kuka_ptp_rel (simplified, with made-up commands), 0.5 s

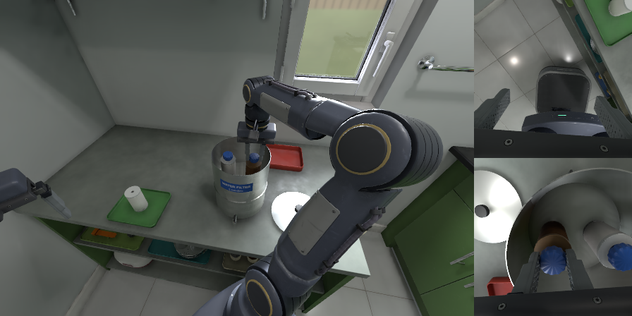R joints 8 -3 -13 93 -20 83 -150, 337 -415 238, 0 0 -100, 75 66 0, 32. L joints -27 18 2 75 -18 96 28, 429 122 312, 0 0 -100, 0 -100 0, 110. Torso joints 412. Base. Head -43 42. Camera 33 -57 653, 55 -50 -67, -68 -74 0

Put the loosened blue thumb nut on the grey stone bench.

R: PTP_REL {A1 -0.45, A2 -0.20, A3 0.10, A4 -0.96, A5 -0.04, A6 1.23, A7 -7.75}
R: GRIP(22.0)
L: PTP_REL {A1 -0.01, A2 -0.08, A3 0.00, A4 0.08, A5 0.00, A6 -0.02, A7 0.01}
